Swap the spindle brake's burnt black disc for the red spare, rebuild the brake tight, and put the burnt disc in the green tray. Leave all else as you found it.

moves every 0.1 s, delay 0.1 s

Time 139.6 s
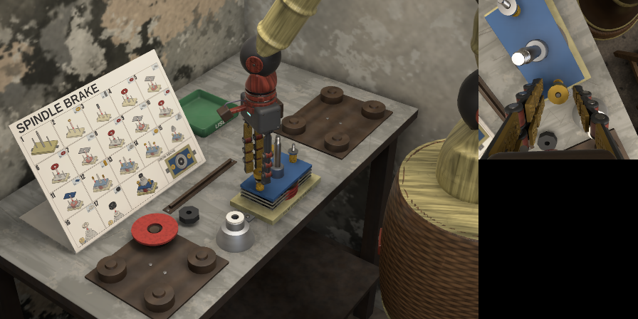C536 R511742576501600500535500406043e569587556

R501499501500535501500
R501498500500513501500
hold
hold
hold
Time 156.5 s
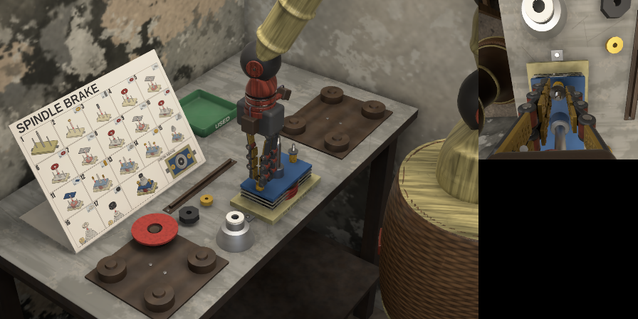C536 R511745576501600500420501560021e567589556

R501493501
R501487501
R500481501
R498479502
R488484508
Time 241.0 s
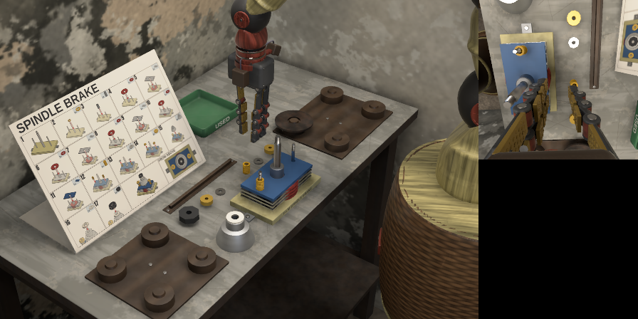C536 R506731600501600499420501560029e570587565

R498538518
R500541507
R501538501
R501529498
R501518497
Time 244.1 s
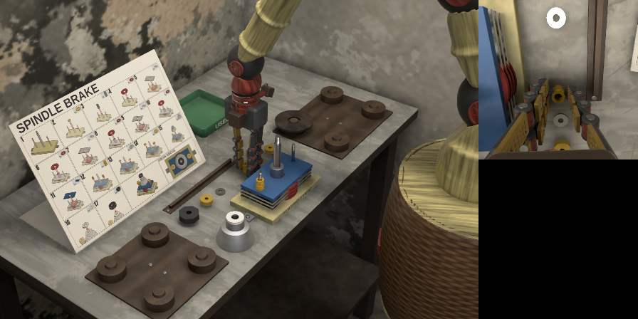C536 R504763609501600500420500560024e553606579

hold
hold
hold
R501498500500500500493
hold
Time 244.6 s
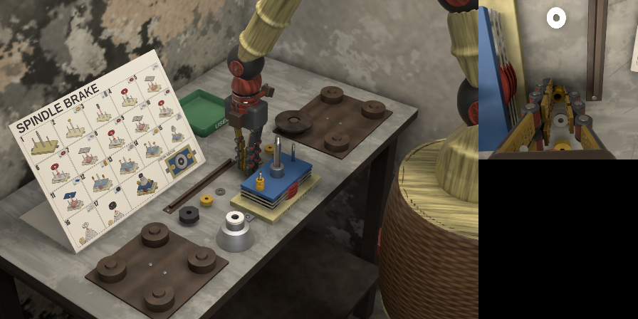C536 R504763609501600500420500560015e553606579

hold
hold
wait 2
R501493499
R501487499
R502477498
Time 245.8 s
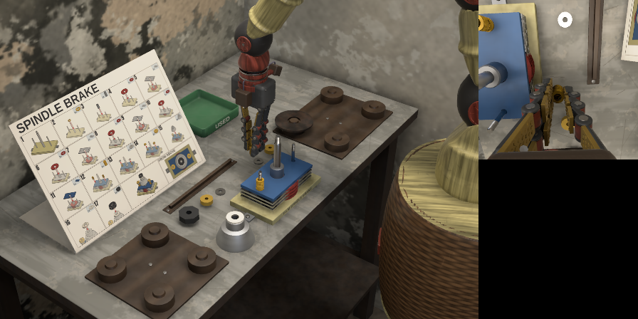C536 R509747608500600501420500560015e562596574

R539472488
R541476487
R536483488
R528490491
R517500495
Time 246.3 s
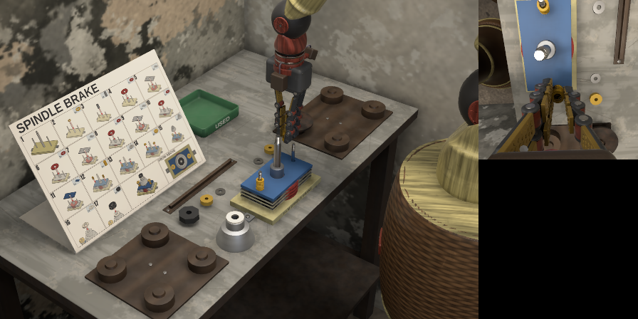C536 R528735603500600501420500560015e580584565

R508505498
R503504500
R501500500
hold
hold
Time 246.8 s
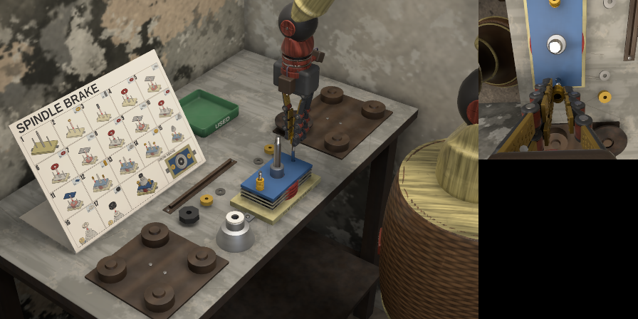C536 R531736602501600500420501560015e582583565

hold
R500502500
R499506500
R500510500
R501512499
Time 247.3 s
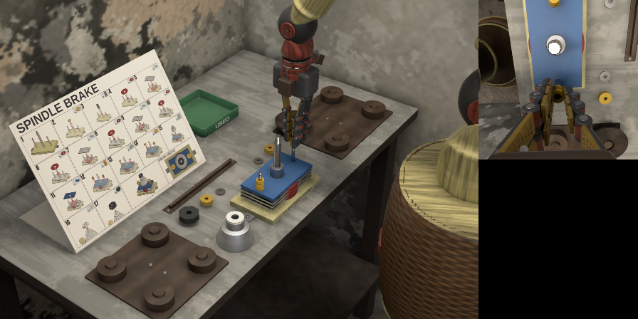C536 R531739602501600500420501560015e580585566

R502514499
R501514499
R501514500
R501513500
R501509499
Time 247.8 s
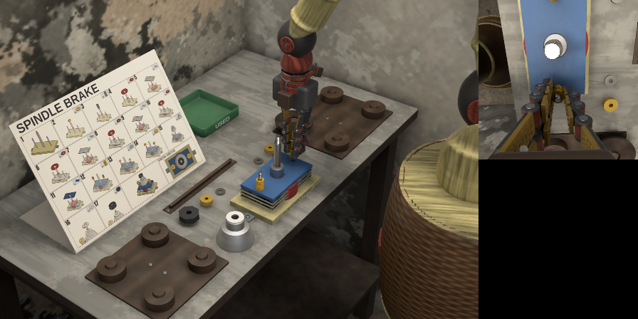C536 R531747602501600500420501560015e576588569

R501506499
hold
hold
hold
R501499499500501501514
hold
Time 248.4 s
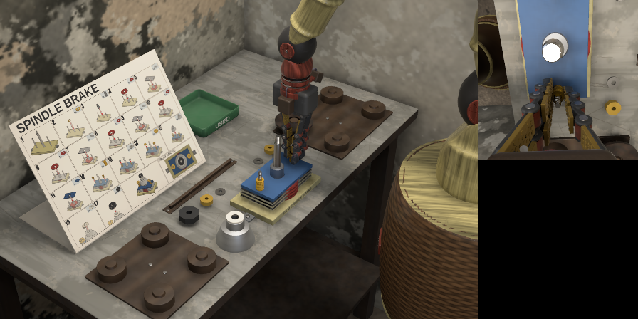C536 R531749602501600500420501560015e574590570

R501499499500500500500
hold
hold
R501498500
hold
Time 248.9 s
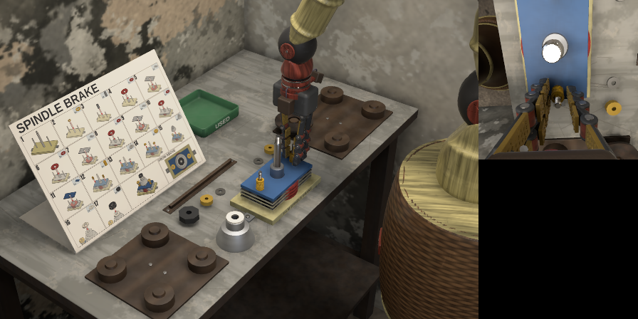C536 R531749602500600500420500560029e574590570

hold
hold
R500493499
R500487499
R501478499
R501471500
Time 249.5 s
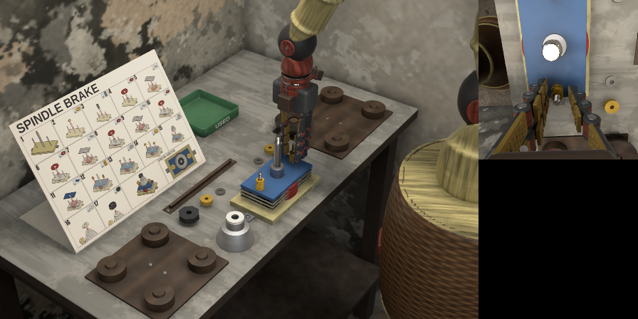C536 R531746602500600500420500560029e577587568

R498468503
R493473506500500500505
R486488513
R480504519
R476520524
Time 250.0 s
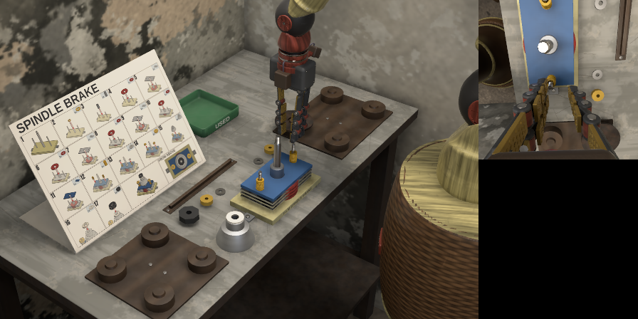C536 R528734605500600501420500560029e581584566

R474528526
R476533524
R480534521
R486533515
R491530509
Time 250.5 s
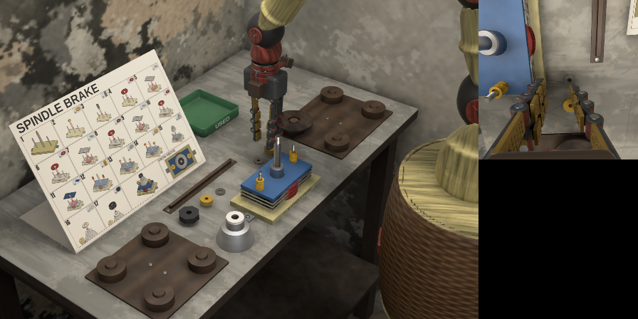C536 R514750617501600500420501560034e565597579

R496522504
R499514500
R500505499
hold
hold
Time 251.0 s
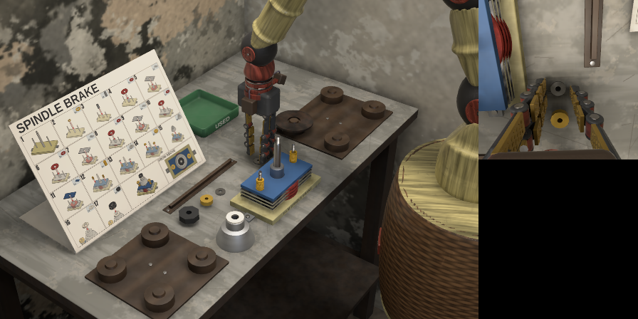C536 R511761620501600500420500560034e559605584

R501502499
R501506500
R501508500
R500507500
R501503499
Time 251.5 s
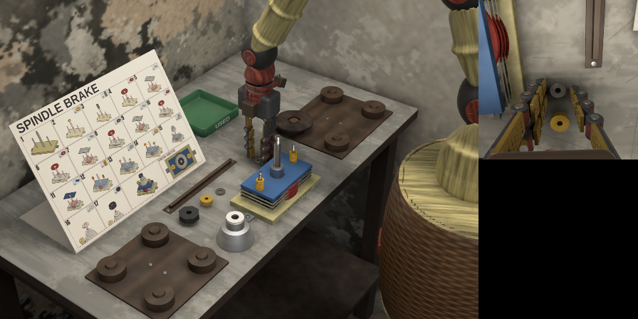C536 R511763620500600500420500560034e558607585

hold
R501499498
R501499499500500500481
hold
hold
hold
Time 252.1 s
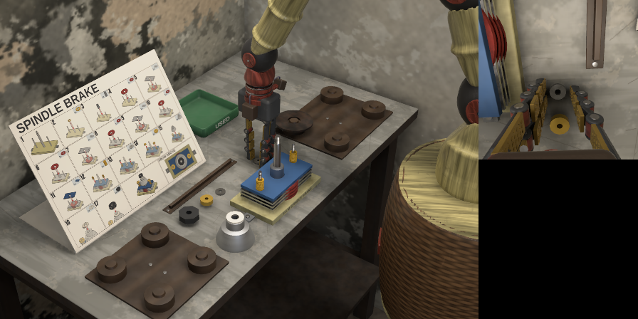C536 R511765620500600500420500560034e557607585

hold
hold
hold
hold
hold
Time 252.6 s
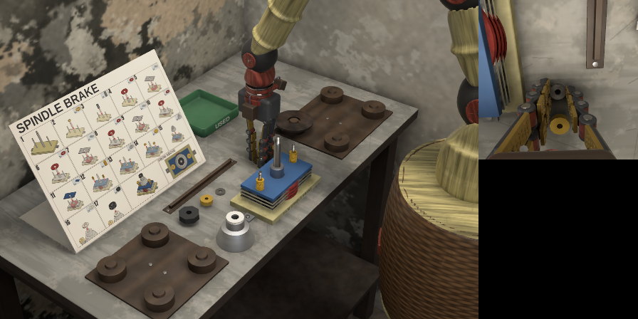C536 R511765620500600500420500560022e557608585

R500498499500500500492
hold
hold
hold
hold
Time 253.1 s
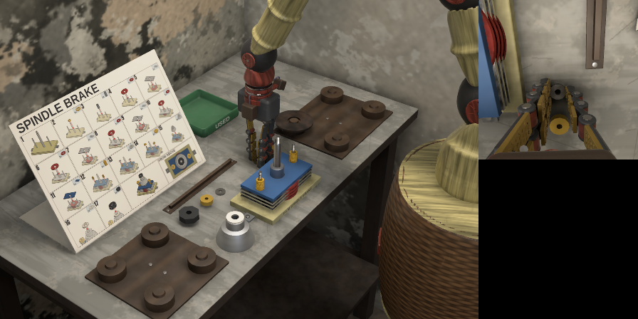C536 R511765620500600500420500560021e557608585

hold
R501494499
R501488499
R501478499
R501470498
R503466496
R505466494
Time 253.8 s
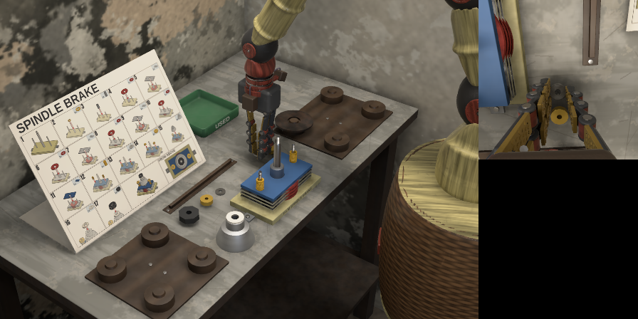C536 R511757620500600500420500560021e560602583

R510469489
R515470485
R523472478
R529474472
R531479470
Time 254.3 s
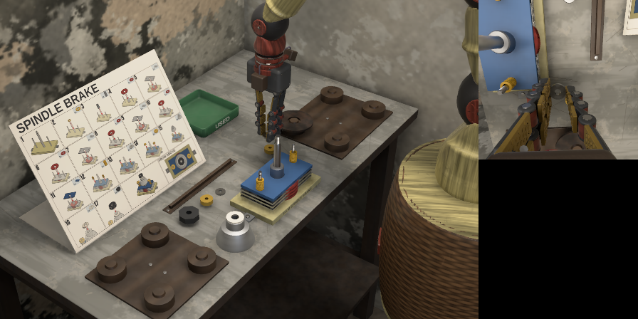C536 R518741614500600500420500560021e571590574

R528485473
R521495480
R513502487
R506505494
R502504498
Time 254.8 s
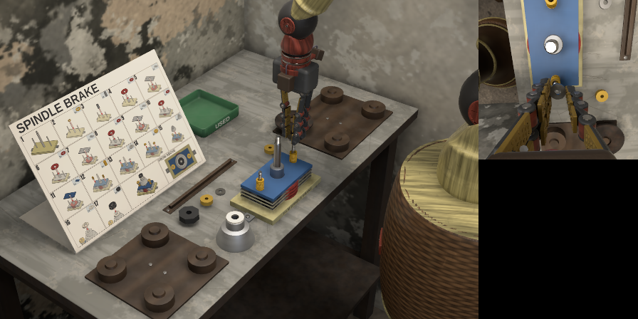C536 R531736602500600500420500560021e582583565

R501503500
R502502500
R502501499
hold
hold
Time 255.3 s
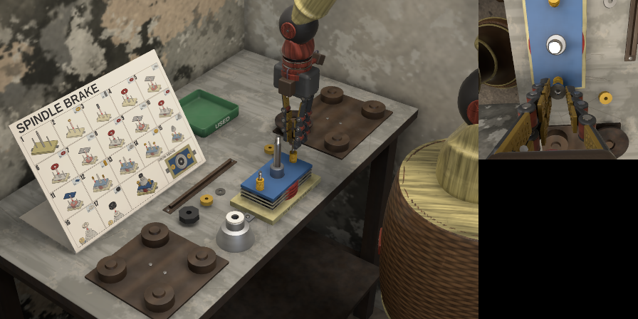C536 R531738602500600500420500560021e581584566

hold
R501499500
R501501501
R501503501
R501503500
R501503499
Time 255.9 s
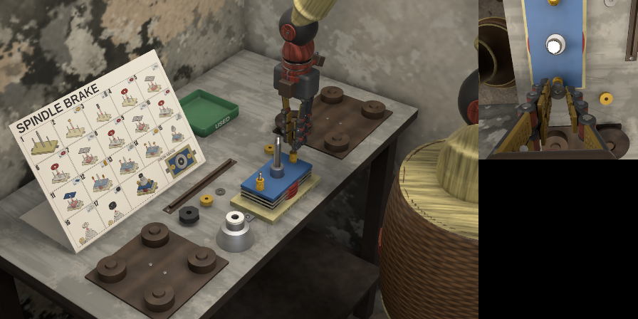C536 R531739602501600500420500560021e580585566

R501504499
R501504499
R501503500
R501503500
R501504499
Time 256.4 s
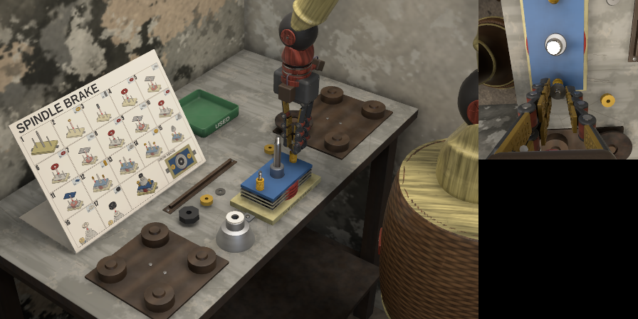C536 R531742602501600500420500560021e579586567

R501504499
R501503500
R501498499
R501497499
hold
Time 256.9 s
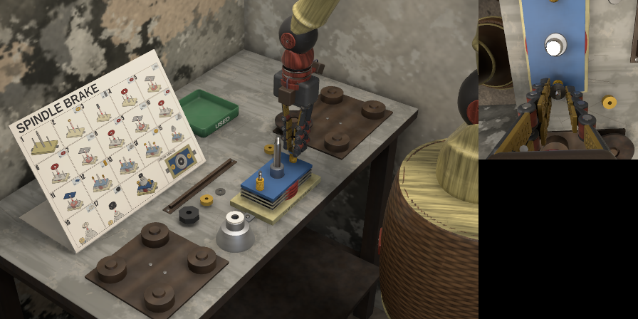C536 R531743602500600500420500560021e578587568

hold
hold
hold
R500499500500500500513
hold
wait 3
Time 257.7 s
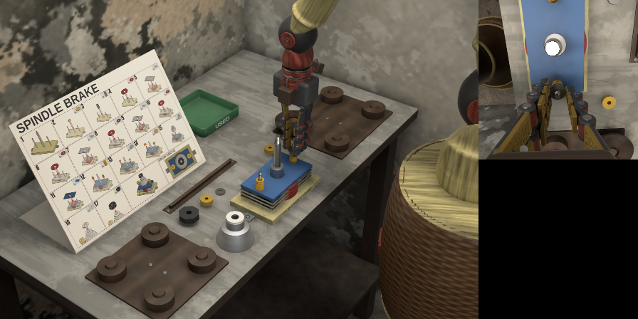C536 R531743602501600500420501560021e578587568

hold
hold
hold
hold
hold
R501492499
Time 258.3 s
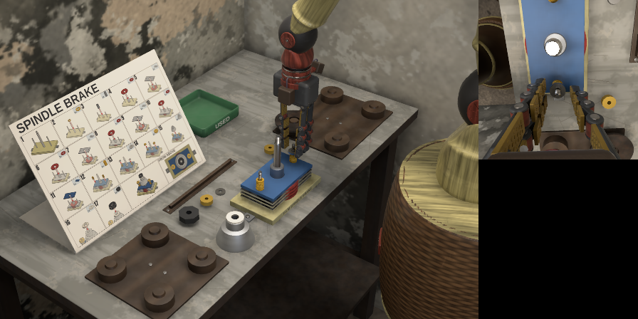C536 R531743602501600500420500560035e578587568

R501485499
R501475499
R501467499
R497464498
R490465497
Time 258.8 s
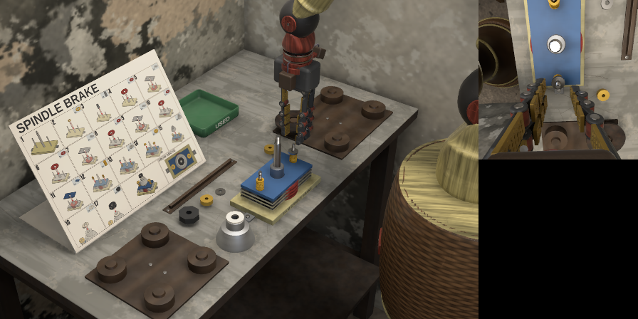C536 R531732602500600500420500560034e583582564

R479472494
R467480491
R457491487
R449498486
R447503485
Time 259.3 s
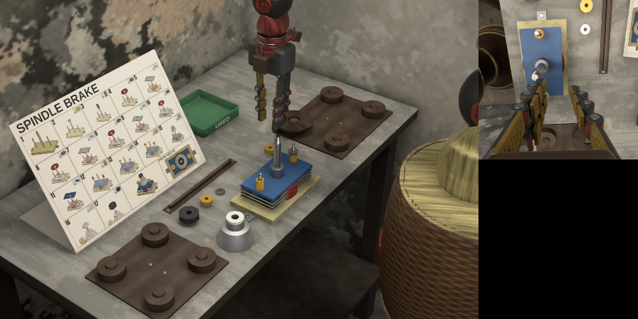C536 R515722597501600500420501560035e582580560

R448505485
R454514487
R463524489
R477534494
R490541498
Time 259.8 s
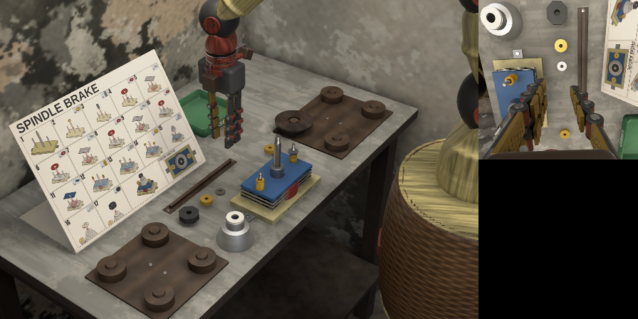C536 R490730590502600500420501560034e563589561

R498545499
R501545500
R502543501
R502539501
R502528500
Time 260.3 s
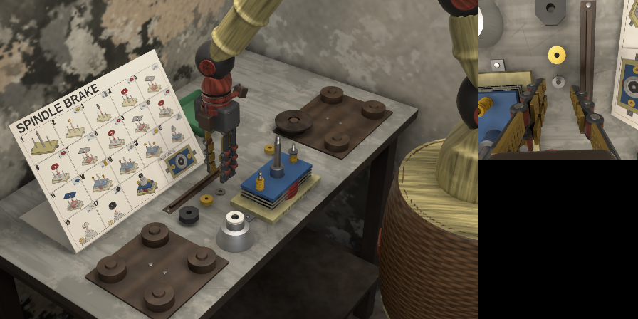C536 R488754590501600500420501560034e550601565

R502517500
R502506500
R502501500
hold
hold
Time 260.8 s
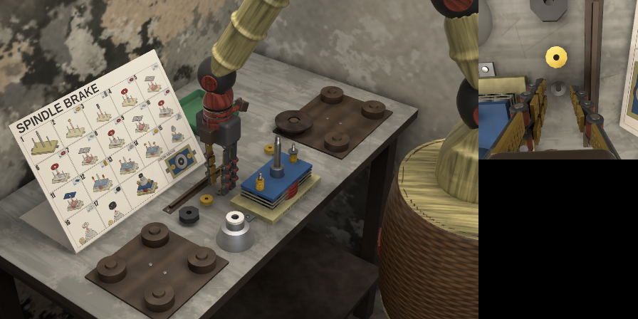C536 R489761590501600500420500560034e546606567

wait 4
R501498501
hold
hold
hold
R501503499
R501506499
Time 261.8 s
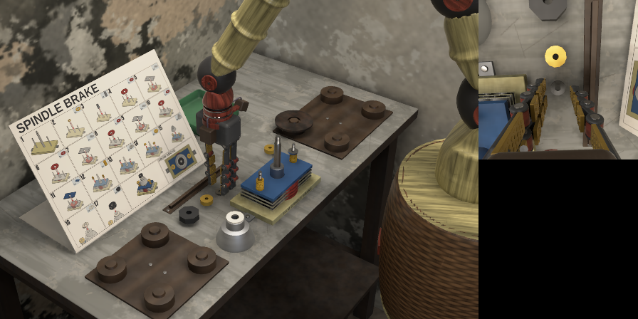C536 R489761590501600500420500560035e546606567

R501508500
R501507501
R501504500
R501500500
R501499500500500500481
